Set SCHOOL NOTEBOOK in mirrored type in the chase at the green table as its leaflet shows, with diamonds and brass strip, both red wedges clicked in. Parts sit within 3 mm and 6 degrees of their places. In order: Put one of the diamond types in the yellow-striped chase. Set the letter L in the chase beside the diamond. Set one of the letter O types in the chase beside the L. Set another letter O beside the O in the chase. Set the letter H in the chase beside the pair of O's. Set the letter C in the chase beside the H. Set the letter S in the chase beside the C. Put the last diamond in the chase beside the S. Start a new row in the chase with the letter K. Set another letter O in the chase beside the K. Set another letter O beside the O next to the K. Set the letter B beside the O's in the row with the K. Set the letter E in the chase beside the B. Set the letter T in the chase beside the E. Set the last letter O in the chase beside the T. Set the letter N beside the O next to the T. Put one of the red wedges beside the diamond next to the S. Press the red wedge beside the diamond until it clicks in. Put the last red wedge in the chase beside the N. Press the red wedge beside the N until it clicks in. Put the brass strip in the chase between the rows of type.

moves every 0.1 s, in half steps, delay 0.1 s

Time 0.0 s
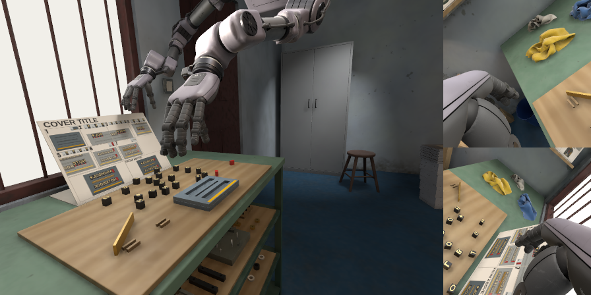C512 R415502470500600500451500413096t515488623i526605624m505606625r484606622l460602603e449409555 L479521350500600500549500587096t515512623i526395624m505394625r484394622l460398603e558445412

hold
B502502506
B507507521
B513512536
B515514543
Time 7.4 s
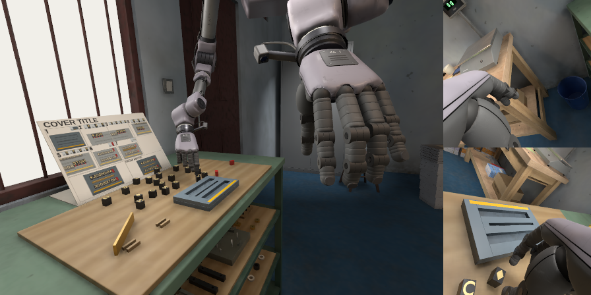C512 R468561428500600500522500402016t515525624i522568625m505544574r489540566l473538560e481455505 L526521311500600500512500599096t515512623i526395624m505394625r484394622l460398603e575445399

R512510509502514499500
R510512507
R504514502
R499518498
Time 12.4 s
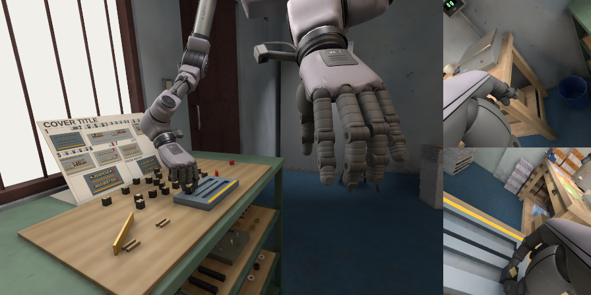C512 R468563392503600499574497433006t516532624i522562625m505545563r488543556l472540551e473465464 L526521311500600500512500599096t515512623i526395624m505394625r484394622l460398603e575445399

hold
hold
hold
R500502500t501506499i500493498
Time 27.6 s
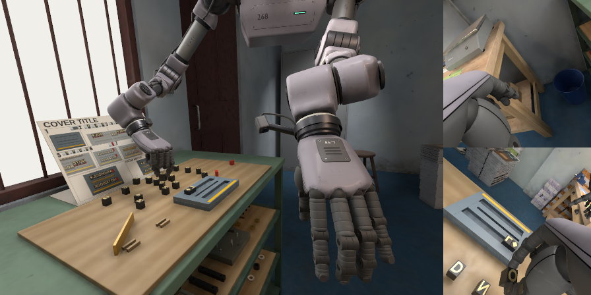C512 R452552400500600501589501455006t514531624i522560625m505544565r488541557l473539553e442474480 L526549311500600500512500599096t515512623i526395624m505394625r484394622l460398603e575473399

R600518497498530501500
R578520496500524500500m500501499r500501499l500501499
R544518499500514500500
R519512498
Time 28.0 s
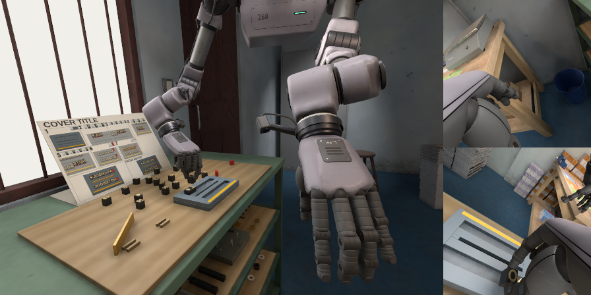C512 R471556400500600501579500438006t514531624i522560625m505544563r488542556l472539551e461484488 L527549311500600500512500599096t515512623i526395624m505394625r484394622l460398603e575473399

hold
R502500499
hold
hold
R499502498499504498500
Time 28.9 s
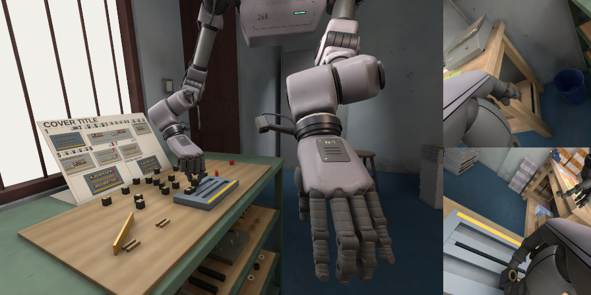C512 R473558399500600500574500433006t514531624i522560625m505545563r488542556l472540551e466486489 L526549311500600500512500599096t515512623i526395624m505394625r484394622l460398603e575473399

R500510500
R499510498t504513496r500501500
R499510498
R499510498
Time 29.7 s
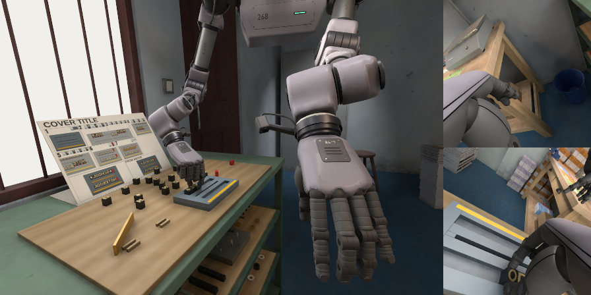C512 R472563399500600501574500433006t515531624i522560625m505545563r488543556l472540551e468488487 L526549311500600500512500599096t515512623i526395624m505394625r484394622l460398603e575473399

hold
hold
hold
R500502500t501506498i499494498
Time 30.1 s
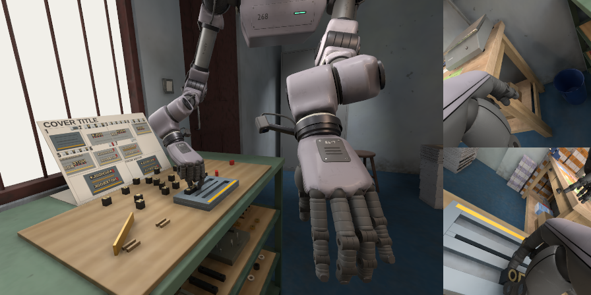C512 R472563399500600501574500433006t515531624i522560625m505545563r488543556l472540551e468488487 L526549311500600500512500599096t515512623i526395624m505394625r484394622l460398603e575473399

Rt500499500i500499500
Ri500501500
hold
Rt501500500i500501500
R500498500t500499500i500501500
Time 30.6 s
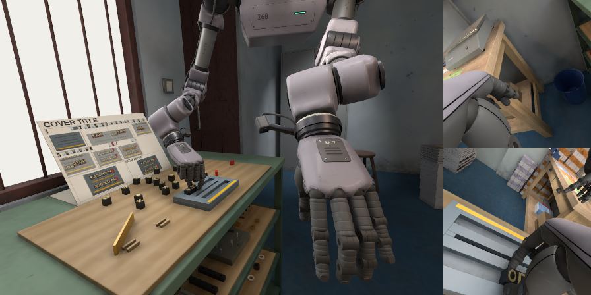C512 R472563399500600501574500433009t515529624i522561626m505545563r488543556l472540551e469488486 L526549311500600500512500599096t515512623i526395624m505394625r484394622l460398603e575473399

R500488500t500495500i500506500m500500501
R500476500t500494500i501507500m500499505r500498504l500499504
R497462502t500496500m500499506r500499505l501498505
R490456507500496500500t500499500m500500506r500499505l501498506
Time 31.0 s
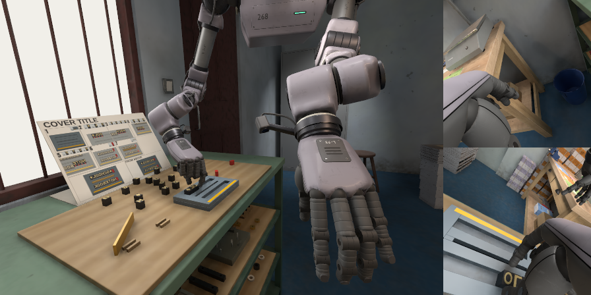C512 R472559399500600500574500433017t515524624i522567626m505544566r488542558l473539553e467487487 L526549311500600500512500599096t515512623i526395624m505394625r484394622l460398603e575473399

R471464522500488500500t500501500m500500506r500499505l500499504
R448476537500480500500m500500505r500499505l500500503
R424486552500472500500r500499504
R410496563500464500500m500500502l500500501
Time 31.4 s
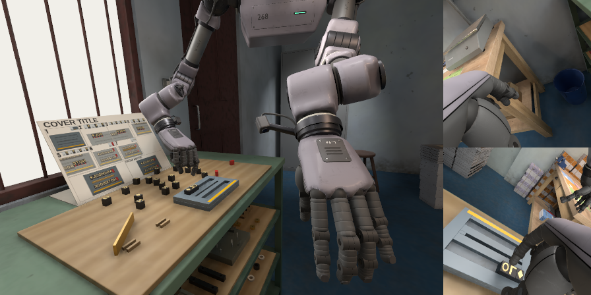C512 R464552405500600500581500442017t515524624i522569626m505544573r489541564l473538559e455479491 L527549311500600500512500599096t515512623i526395624m505394625r484394622l460398603e575473399

R407504566499462498500r500499501
R405508567500464497500
R410520560502466499500
R424532552500470500500
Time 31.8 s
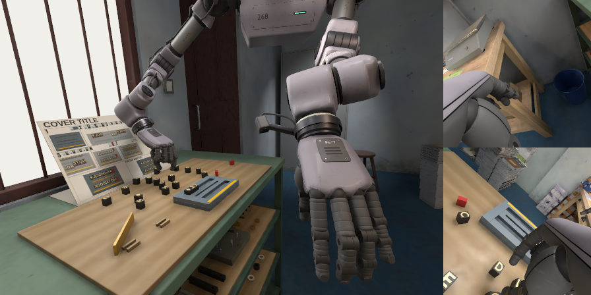C512 R443554419500600500594500466017t515524624i522569626m505544574r489540566l473538559e433461490 L526549311500600500512500599096t515512623i526395624m505394625r484394622l460398603e575473399

R455534534500480500500
R474528519501488502500
R490516507
hold
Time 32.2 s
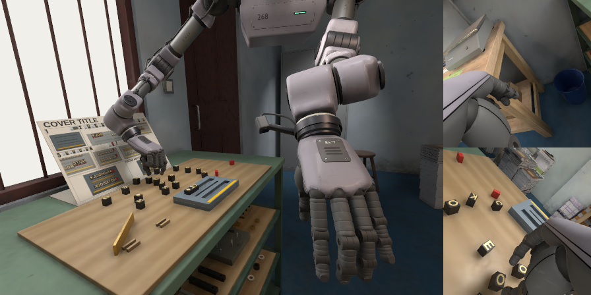C512 R434560425500600500598500479017t515524624i522569626m505544574r489540566l473538559e433462486 L527549311500600500512500599096t515512623i526395624m505394625r484394622l460398603e575473399

hold
hold
R502512503502498499500
R502522506
R502524503
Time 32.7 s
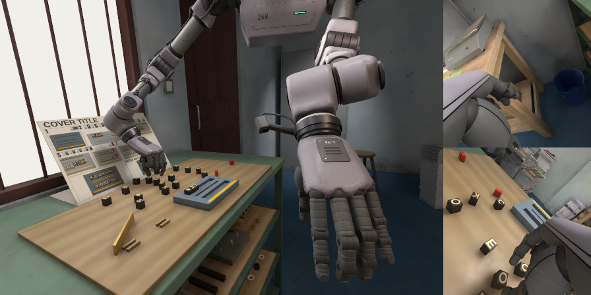C512 R434561426500600500598500480017t515524624i522569626m505544574r489540566l473538559e435464486 L526549311500600500512500599096t515512623i526395624m505394625r484394622l460398603e575473399

R501522502500498500500t500502500i500498500
R500516500t500505500i499495500
R500510500
Rt500505500i499494500
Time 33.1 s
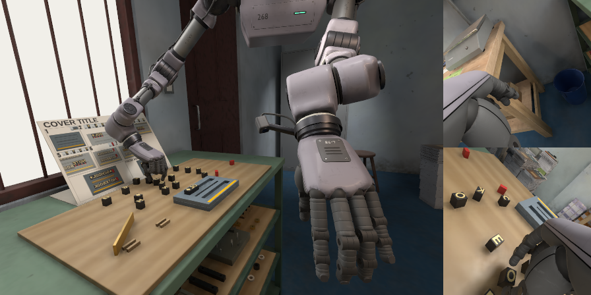C512 R434566426501600500598499481014t515526624i522567626m505544574r489540566l473538559e438469484 L526549311500600500512500599096t515512623i526395624m505394625r484394622l460398603e575473399

Rt500504500i499494500
R500500500t500504500i499494500
Rt500502499i500497499
Rt501507498i500493497m500500498r500500499l500500499
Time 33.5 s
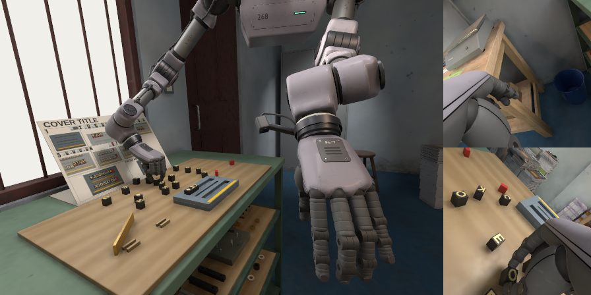C512 R434566426500600500598500481007t515530625i522561626m505544574r489540566l473538559e438469484 L526549311500600500512500599096t515512623i526395624m505394625r484394622l460398603e575473399

Rt501511496i499488495m500500497r500500497l500500497
Rt502513496i499488495m500500497
R500498500i499488496m500500497r500500497
R500484500m500500497r500500497l500500498
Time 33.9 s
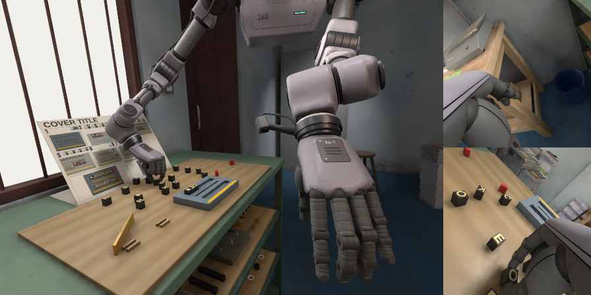C512 R434566426500600500598500481006t514531624i522560625m505544572r489540564l473538557e438469484 L526549311500600500512500599096t515512623i526395624m505394625r484394622l460398603e575473399

R500468500m500500497l500500498
R500452497500502500500m500500497r500500497l500500498
R508446494500504500500m500500497l500501498
R530452483500510500500i499487495m500500497r500501497l500501498
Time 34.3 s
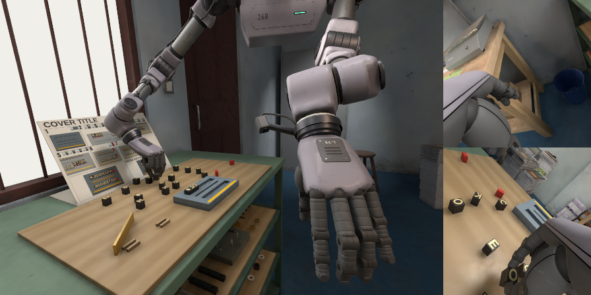C512 R434560426500600501598500480006t514531624i522560626m505544568r489540560l473538554e434463486 L526549311500600500512500599096t515512623i526395624m505394625r484394622l460398603e575473399

R554466469499518498500
R582484456499528498500m500500497r500501498l500501498
R596496445500534500500
R603502440500534500500
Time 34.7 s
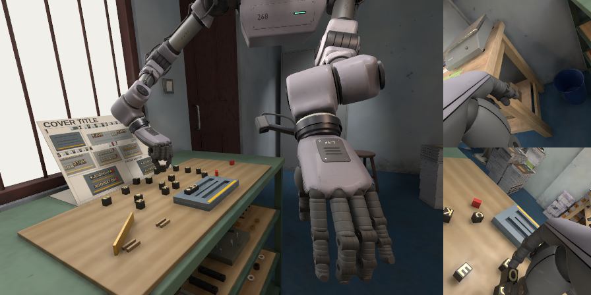C512 R445552420500600501594500467006t514531624i522560625m505544564r488541557l473539552e432458490 L526549311500600500512500599096t515512623i526395624m505394625r484394622l460398603e575473399

R598504441499534498500m500501499r500501499l500501499
R590512447499532498500
R579520455498528501500
R554520469498518501500
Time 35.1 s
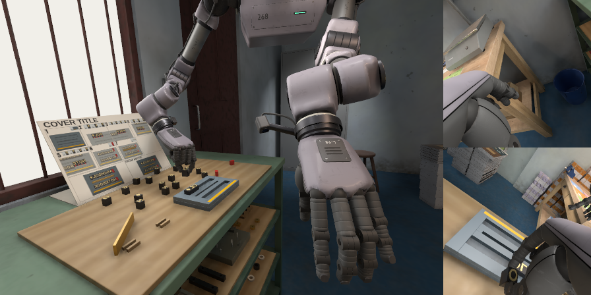C512 R467554408501600501583500445006t514531624i522560625m505545562r488542556l472540551e453477493 L526549311500600500512500599096t515512623i526395624m505394625r484394622l460398603e575473399

R528516484500508500500
R505508494500504500500
R502502499
hold
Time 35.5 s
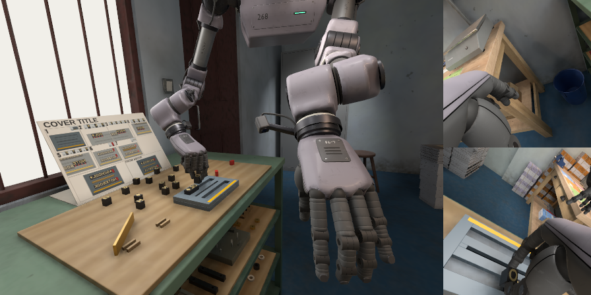C512 R474557403501600500578500437006t514531624i522560625m505545562r488542556l472540551e466485492 L526549311500600500512500599096t515512623i526395624m505394625r484394622l460398603e575473399

hold
R500500500
R500504500500506500500
R500508500500510500500
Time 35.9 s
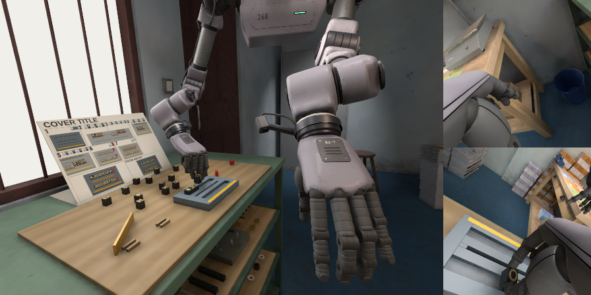C512 R475557403501600500577500436006t514531624i522560625m505545562r488542556l472540551e466485492 L526549311500600500512500599096t515512623i526395624m505394625r484394622l460398603e575473399

R500512500500508500500
R502512499
R502510499
R500510500t504512497r500501500
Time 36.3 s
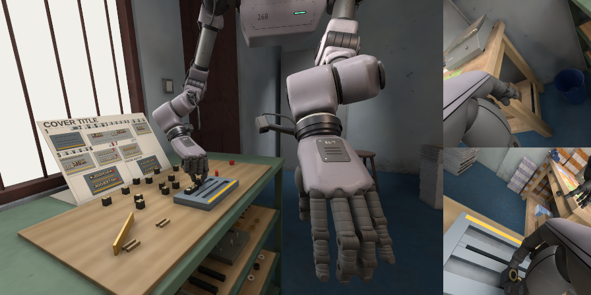C512 R475560403501600500574500433006t514531624i522560625m505545562r488542556l472540551e468485492 L526549311500600500512500599096t515512623i526395624m505394625r484394622l460398603e575473399

R499510498
R499510498
R498510497
R498508497
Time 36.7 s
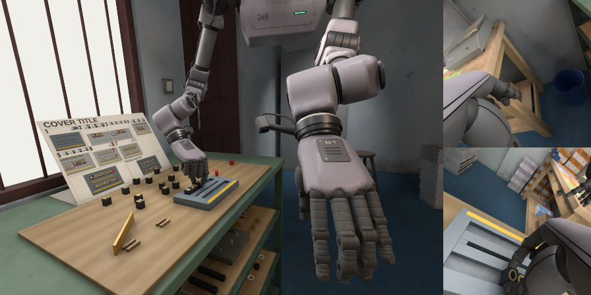C512 R474562403501600500574500433006t515531624i522560625m505545562r488543556l472540551e469486491 L526549311500600500512500599096t515512623i526395624m505394625r484394622l460398603e575473399

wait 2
R500500500
hold
Rt502510498i499491497
R500502500t501503499i500497499
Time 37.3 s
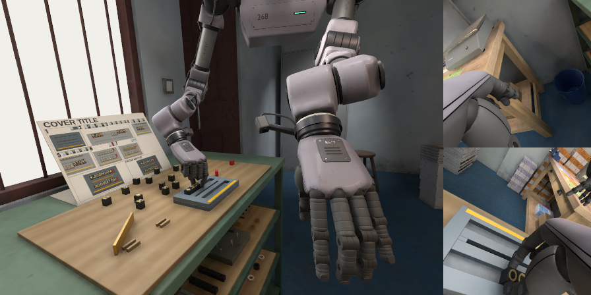C512 R474563402501600500574500433007t515531624i522560625m505545562r488543556l472540551e469487490 L526549311500600500512500599096t515512623i526395624m505394625r484394622l460398603e575473399

Rt500499500i500501500
R500502500
Rt500499500
R500500500t500499500i500501500
R500498500t500497500i500503500
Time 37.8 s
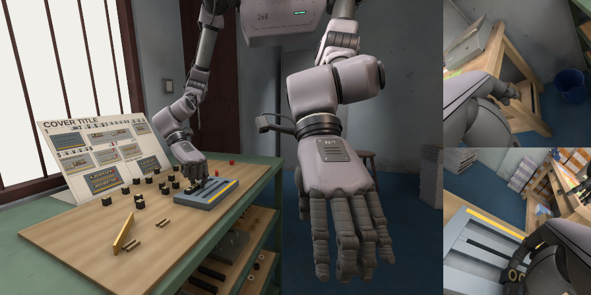C512 R474563402501600500574500433009t515529624i522562626m505545562r488543556l472540551e469487490 L526549311500600500512500599096t515512623i526395624m505394625r484394622l460398603e575473399

R500488500t500494500i500507500m500499503r500499503l500499502
R500474500m500499506r500499505l500499504
R497464500t500498500m500500507r500499505l500499505
R490458497m500500506r500499505l500499505
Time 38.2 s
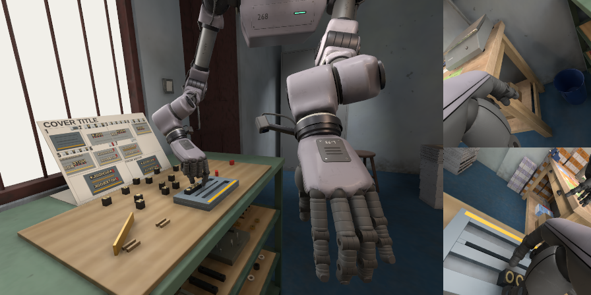C512 R474561402501600500574500433016t515524624i522567626m505544565r488542559l472539553e468486491 L526549311500600500512500599096t515512623i526395624m505394625r484394622l460398603e575473399

R469464486m500500506r500499505l500499504
R447474473500498500500r500499504l500499503
R423486461500496500500l500499502
R406496456500496500500r500499501
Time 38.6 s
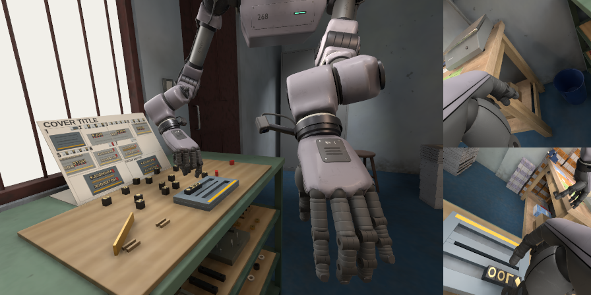C512 R468553399500600500574500433017t515524624i522569626m505544573r489541565l473538558e458482490 L526549311500600500512500599096t515512623i526395624m505394625r484394622l460398603e575473399

R399502453498496501500
R401508452498496501500
R412520456
R424532462501498502500
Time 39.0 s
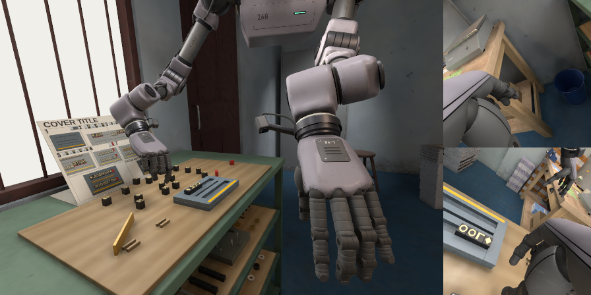C512 R447553389500600500577500436017t515524624i522569626m505544574r489540566l473537559e446478476 L526549311500600500512500599096t515512623i526395624m505394625r484394622l460398603e575473399

R452532476
R476526488
R490516497
R497506500
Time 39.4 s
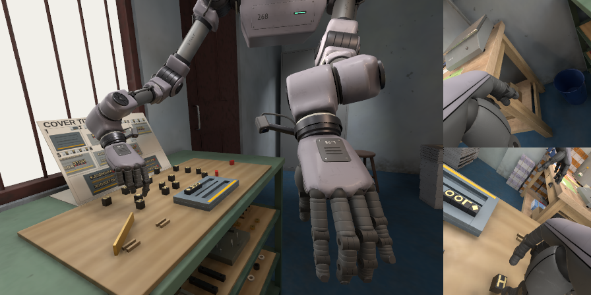C512 R435560383500600500577500436017t515524624i522569626m505544574r489540566l473537559e446480463 L526549311500600500512500599096t515512623i526395624m505394625r484394622l460398603e575473399

R502500499498498501500
hold
R500500500500500500500
R500502500
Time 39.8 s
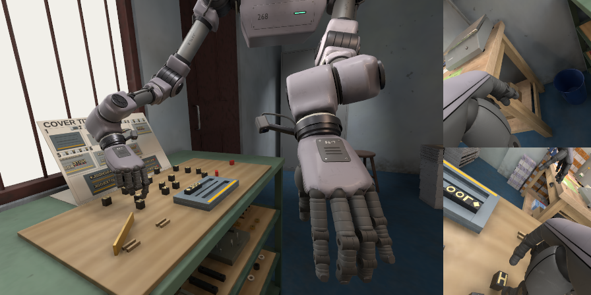C512 R435560383500600500578500437017t515524624i522569626m505544574r489540566l473537559e447480462 L526549311500600500512500599096t515512623i526395624m505394625r484394622l460398603e575473399

R501510502
R504522505502502499500
R502524503
R503522500t500501500i500498500
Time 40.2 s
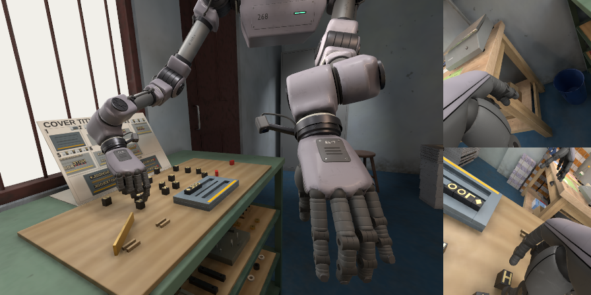C512 R435563383500600501577500436017t515524624i522569626m505544574r489540566l473537559e448481461 L526549311500600500512500599096t515512623i526395624m505394625r484394622l460398603e575473399

R500514500t500504500i499495500
R500510500t500504500
Rt500504500i500495500
Rt500504500i499495500
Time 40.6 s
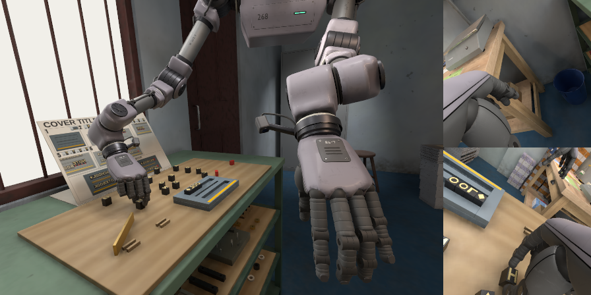C512 R435566383500600500577500436011t515528624i522564626m505544574r489540566l473537559e449482459 L526549311500600500512500599096t515512623i526395624m505394625r484394622l460398603e575473399

Rt500504500i500495500
Rt500499500i499494500
Rt501503499i500496498
Rt501508498i499492497m500500498r500501498l500500498
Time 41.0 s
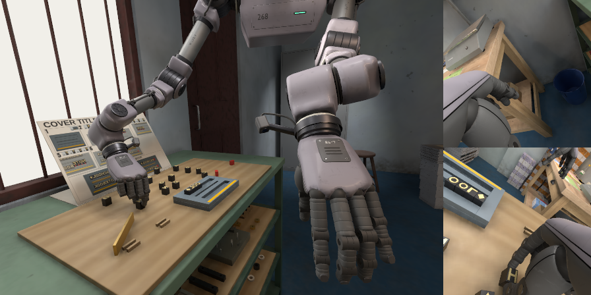C512 R435566383500600500577500436008t515528625i522560626m505544574r489540566l473537559e449482459 L526549311500600500512500599096t515512623i526395624m505394625r484394622l460398603e575473399

Rt501515496i499489495m500500497r500500497
R500498500m500500497r500500497l500500497
R500484500i499488496m500500497r500500497
R500468500t503512497m500500497r500500497l500500498
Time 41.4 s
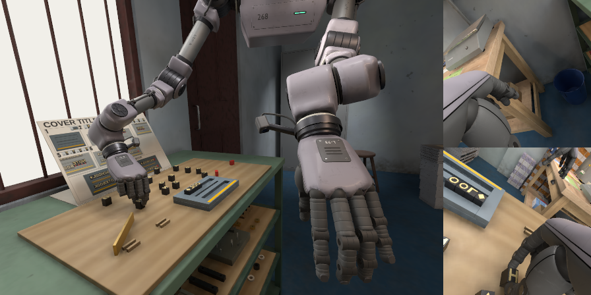C512 R435566383500600501577500436006t513531624i522559625m505544571r489540563l473537556e449482459 L526549311500600500512500599096t515512623i526395624m505394625r484394622l460398603e575473399

R503454500m500500497r500500497l500500498
R509446506
R530452517m500500497r500501497l500501498
R556466531
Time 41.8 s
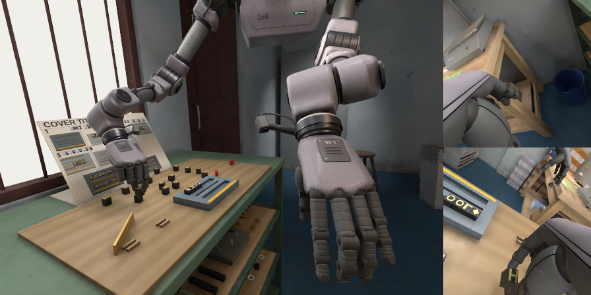C512 R437555384500600500577501436006t514531624i522559626m505544567r489540560l473537554e445479466 L526549311500600500512500599096t515512623i526395624m505394625r484394622l460398603e575473399

R581484544
R595496553t504513496m500500497r500501498l500501498
R603502557
R603506557
